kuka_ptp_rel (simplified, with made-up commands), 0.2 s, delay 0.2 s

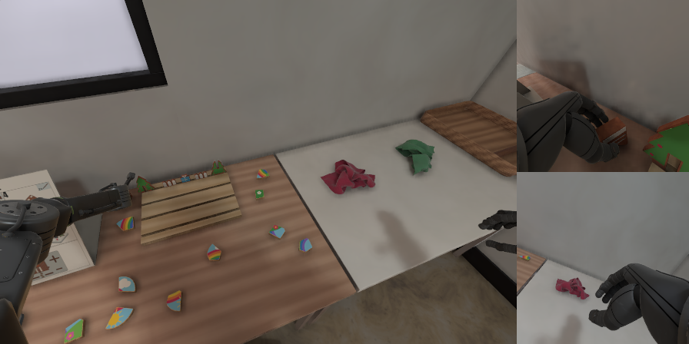R joints 84 119 -101 125 111 -14 -17, 383 -431 301, 38 25 -89, 92 3 40, 19, tips 13 24 105, 18 55 106, 3 56 106, -11 56 102, -23 57 92. L joints 62 47 -112 46 31 -39 153, 589 561 40, 50 5 -87, -5 -100 -8, 32, tips 13 -16 104, 18 -61 105, 3 -61 105, -11 -61 102, -23 -66 92. Torso joints 890. Base. Camera 133 7 701, 69 6 -72, 9 -100 0

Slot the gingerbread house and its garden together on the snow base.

R: PTP_REL {A1 0.00, A2 -0.07, A3 -0.01, A4 -0.06, A5 0.00, A6 0.00, A7 0.01}
R: GRIP(19.6)
L: PTP_REL {A1 -0.12, A2 -0.34, A3 0.13, A4 -0.65, A5 0.30, A6 0.21, A7 -0.40}
L: GRIP(18.0)
L: SET_thumb({thumb_x 0.1, thumb_y -2.3, thumb_z 0.0})
L: SET_index({index_x 0.0, index_y 3.9, index_z 0.1})
L: SET_middle({middle_x 0.0, middle_y 3.2, middle_z 0.0})
L: SET_ring({ring_x 0.0, ring_y 3.9, ring_z 0.0})
L: SET_little({little_x 0.0, little_y 2.3, little_z 0.0})
